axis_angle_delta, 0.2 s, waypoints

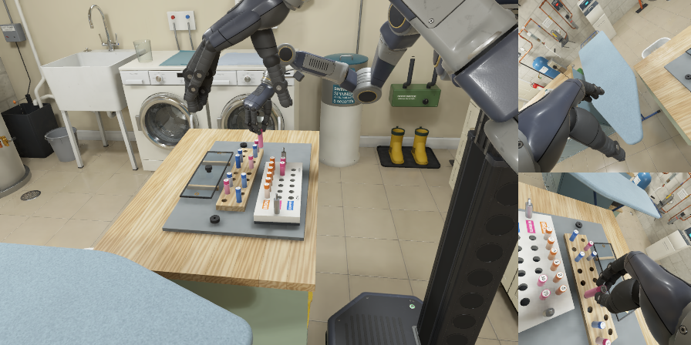R 494 -218 173, 1 0 -100, 69 72 0, 8, tips 15 35 125, 24 58 125, 6 58 126, -9 41 58, -21 40 53. L 420 361 471, 0 0 -100, -100 0 0, 96, tips 15 12 123, 21 -106 124, 4 -106 125, -13 -107 122, -28 -104 102. Base. Camera 321 816 627, 15 -85 -50, -99 -15 -5

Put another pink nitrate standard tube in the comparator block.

right position: -3.4 4.2 -0.1; rotation: 0.26 0.46 0.85 0.5; gripper: 0.0; thumb: 0.1 1.2 -0.4; index: -0.1 -0.6 -0.2; middle: 0.0 -0.7 -0.3; ring: 0.0 0.1 -0.1; little: 0.0 0.0 -0.1
left position: 0.0 0.0 0.0; rotation: 0.01 -1.00 0.09 0.1
base: 0.0 0.1 0.0
